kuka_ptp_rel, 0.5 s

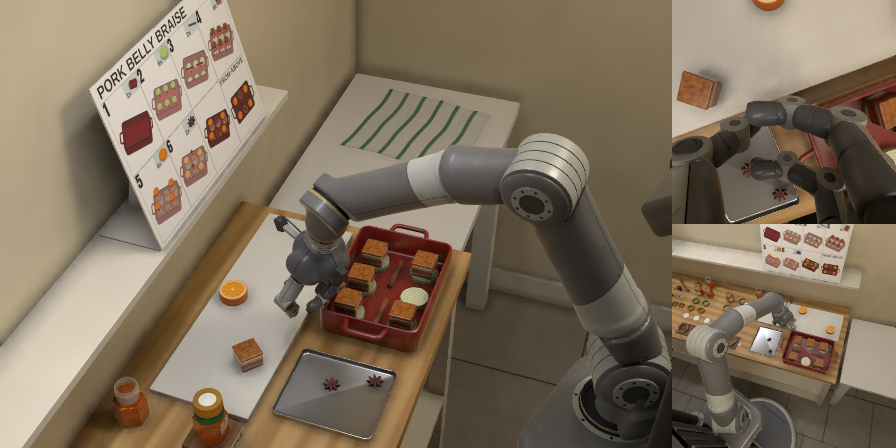R joints -34 22 -24 105 -8 48 92, 632 115 113, 26 -4 -97, -10 -100 1, 52, tips 0 -37 176, 30 -21 141, 0 39 178, -30 -21 141. Torso joints 676. Base. Camera -219 1076 1376, 48 -59 -65, -78 -62 -1

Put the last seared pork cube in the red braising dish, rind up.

PTP_REL {A1 -11.02, A2 8.98, A3 -2.32, A4 -13.50, A5 -3.26, A6 13.30, A7 21.47}
GRIP(51.6)
